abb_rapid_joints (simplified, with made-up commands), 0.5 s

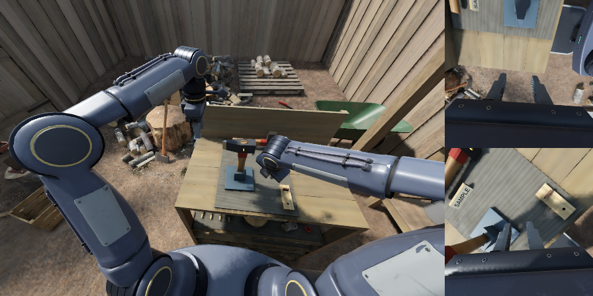R joints -4 15 26 117 -51 57 -78, 423 -142 161, 35 -14 -93, -68 -72 -15, 27. L joints -12 24 19 68 -25 99 -61, 470 140 321, 0 1 -100, -100 -3 0, 45. Torso joints 508. Base. Camera 53 9 664, 70 8 -71, 11 -99 0
T_ROB_R: MoveAbsJ [-4.1,14.6,26.1,116.7,-51.1,56.6,-77.5], v10, fine, tool0;
T_ROB_R: g_MoveTo 27.5;
T_ROB_L: MoveAbsJ [-11.5,24.0,18.6,68.1,-25.5,98.7,-61.0], v10, fine, tool0;
T_ROB_L: g_MoveTo 45.4;
Set_torso [508.0];
Set_base [0.0,0.0,0.0];

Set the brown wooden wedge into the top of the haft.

T_ROB_R: MoveAbsJ [2.8,17.5,20.9,113.9,-43.9,55.3,-72.9], v150, fine, tool0;
T_ROB_R: g_MoveTo 30.4;
Set_base [-0.1,-0.1,0.0];
